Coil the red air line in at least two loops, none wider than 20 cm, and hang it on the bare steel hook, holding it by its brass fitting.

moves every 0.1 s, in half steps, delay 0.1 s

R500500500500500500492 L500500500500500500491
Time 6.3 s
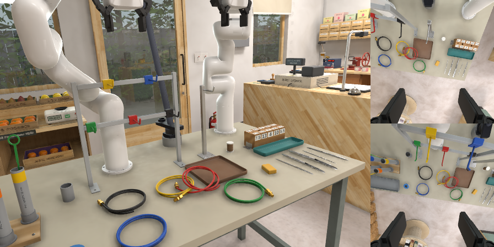C516 R459487437500600500578500563089e390491462 L542484488500600500578500563089e548482568

R502506498 L498506496
R504516498500502500483 L495516491500502500483
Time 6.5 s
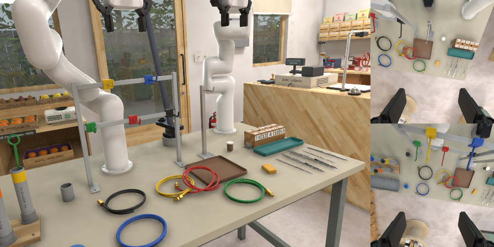C516 R459487437500600500578500563089e390491462 L542484488500600500578500563088e548482568

R507534493502504500500 L489534479502504500500
R513554490502506500479 L484552468502506502485
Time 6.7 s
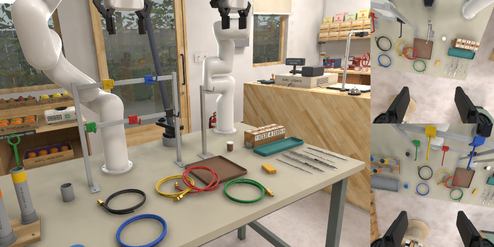C516 R459489437500600500578500562080e389491462 L542486487500600500578500563075e548482569

R516574486504508501500 L476572457504508501500
R520588485504510501487 L471586449504508501487
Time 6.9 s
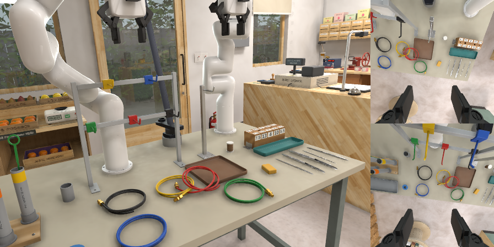C516 R461495435500600501579500561064e387493461 L540491484500600501579499561065e548482570

R520598483504512499500 L467596446504510501500
R520600483504512499487e465540480 L465600446504510503487
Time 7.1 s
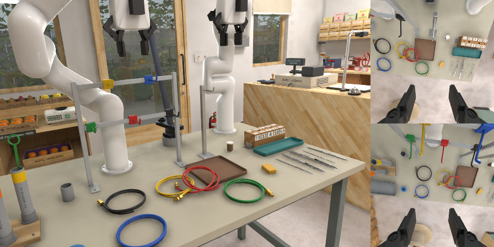C516 R463503434499600502581500558056e384496460 L537500479499600503581499559057e548482569

R521600487504512499500e471540480 L463598450502510504500
R521602487506512499486 L461600451502510502487
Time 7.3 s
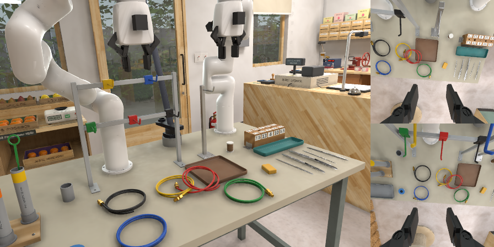C516 R464511433499600503583499555051e381499458 L534507475499600505583498556052e548482568

R519600489506512499500 L460602455502510502500
R517600490504512499485 L460602457504510501486
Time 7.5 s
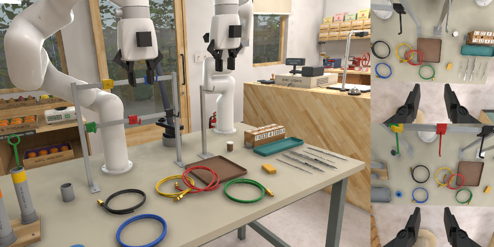C516 R467523431499600506586498551040e379503456 L530519469498600506585498553041e547483566

R517602494504512499500 L462602459504510503500
R513604494504512499490e479532491 L461604461502510504487
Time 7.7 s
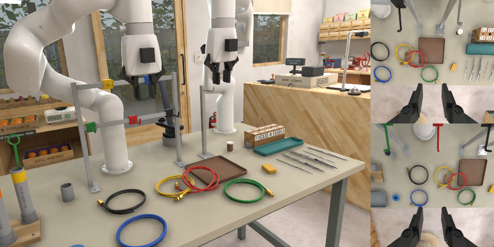C516 R468533430498600507588498548030e377505455 L526529465498600508587498550032e547485563

R514604496504512499500e482532488 L463606464502510504500
R512600498504512499500e485530490 L464606468502510504491
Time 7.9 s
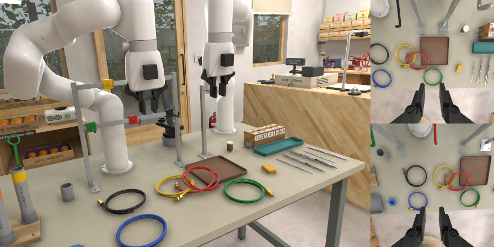C516 R470543430498600509590498544024e375508455 L523539461497599510588498547024e546488559

R510602501504512501500e485526494 L466608472504510503500
R506602503504514501500e485524496 L468610474502510504500
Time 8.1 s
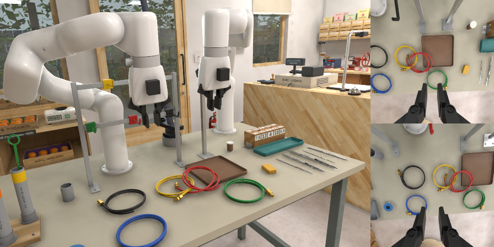C516 R471552430498599511591497540024e374511453 L519550458496599511590498544018e546490556

R505596505504512501500e487522496 L469610478502512502500
R505586505502510500500 L471612482502512502500
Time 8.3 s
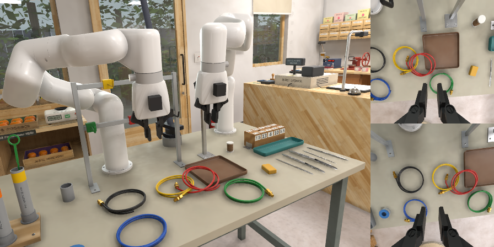C516 R472562430498599512593498536024e373513453 L516560456495599513591499541018e545493552

R502566504502508500500 L474606489504510503500
R501546504 L481596492502508504500
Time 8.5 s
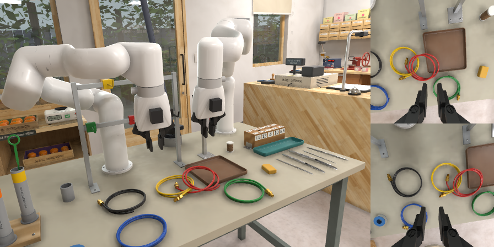C516 R472571431498599513594498534024e372514452 L513571455496599515593499537018e544496548

R500524500 L487574496502506504500
L490552497500506502500
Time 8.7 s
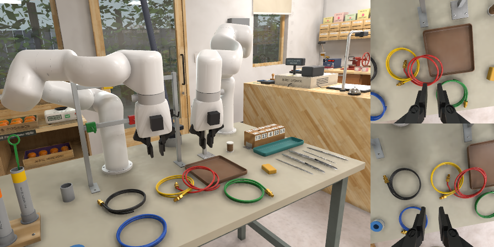C516 R472574431498599514595498532024e371515452 L511580454495599516594499535018e544499545

R500502498500502498500 L496526499
R500500500 L498510498
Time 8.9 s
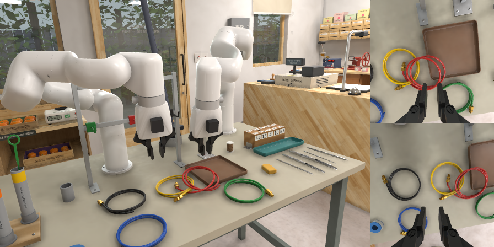C516 R472575431498599514595497532024e371515452 L511584454494598517594500533018e544501544

hold
hold
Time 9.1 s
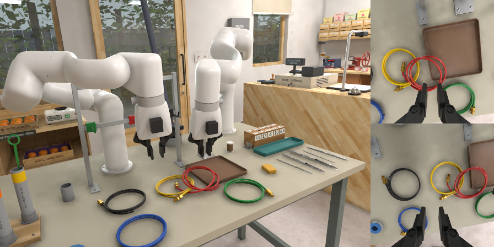C516 R472575431499599514595497531024e371516452 L510585454494598516595500533018e544501543

hold
R500508502 L500506502500500500497
R499520504500502502500 L500512502500500500495
